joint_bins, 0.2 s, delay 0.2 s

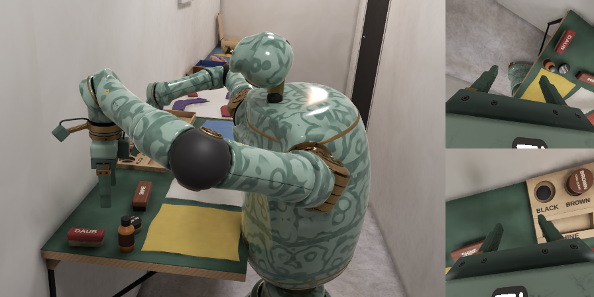R joints 70 102 -62 128 100 -81 75, 411 -470 101, 33 -12 -94, -33 -94 0, 74. L joints 127 29 -94 95 151 -118 100, 507 116 241, -1 0 -100, -10 -99 0, 87. Torso joints 223. Base. Camera 494 976 674, -24 -90 -36, -97 23 6

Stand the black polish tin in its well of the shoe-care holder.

128 96 136 140 133 88 177 171 125 131 129 126 126 126 122 188 128 128 128 128
